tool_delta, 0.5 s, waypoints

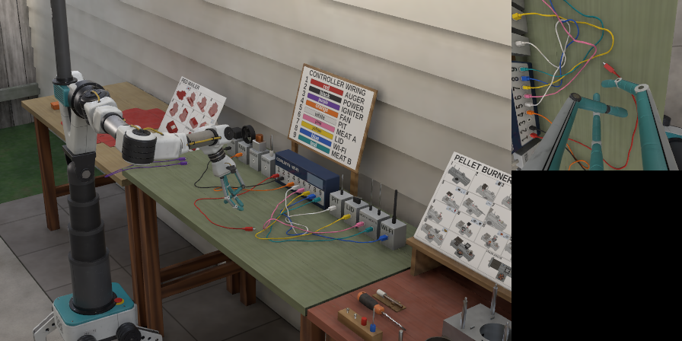R -51 1247 2570, 42 91 1, -91 42 -1, 46, tips 0 53 154, 15 9 199, -15 8 199. Base. Camera 1330, 0 40 92, 100 0 0

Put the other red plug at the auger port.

R550519529500505508499t500500500i501499500m500500500 B500500500
